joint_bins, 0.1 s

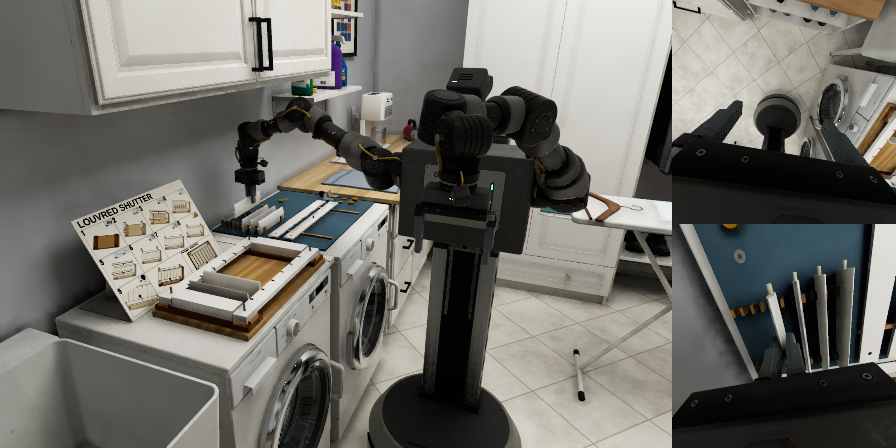R joints 45 124 -104 62 -49 44 39, -83 -845 101, 0 0 -100, -5 100 0, 8. L joints 132 -16 -147 46 -75 75 139, 605 59 336, 0 0 -100, 0 -100 0, 110. Torso joints 691. Base. Camera 1396 181 692, -85 -38 -37, -41 91 0

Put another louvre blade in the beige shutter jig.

121 134 142 146 127 121 125 0 128 128 128 128 128 128 128 255 128 128 128 128
